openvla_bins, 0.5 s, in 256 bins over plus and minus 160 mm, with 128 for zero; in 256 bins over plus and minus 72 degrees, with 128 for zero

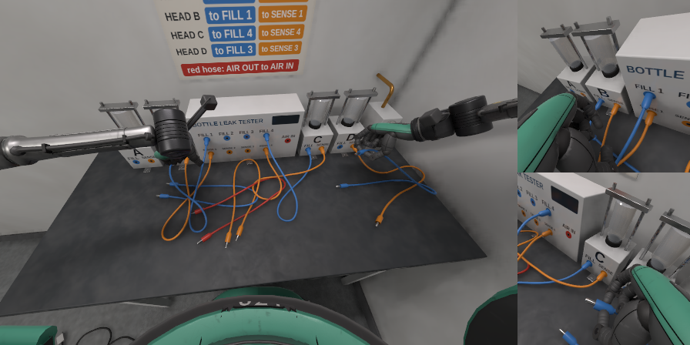R 308 -52 536, -34 69 63, -39 -72 58, 0, tips 18 37 105, 19 59 107, 6 45 63, -10 43 56, -22 42 51. L -192 -38 511, 15 44 89, 82 45 -36, 14, tips 17 -27 107, 17 -67 108, 6 -44 74, -10 -40 66, -21 -39 59. Base. Head 0 47. Camera 1352, 0 -63 -78

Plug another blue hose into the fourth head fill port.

128 128 128 128 128 128 1 128 128 128 128 128 128 128 128 128 128 128 128 128 128 128 128 128 128 128 128 128 37 128 128 128 128 128 128 128 128 128 128 128 128 128 128 128 139 84 139 128 128
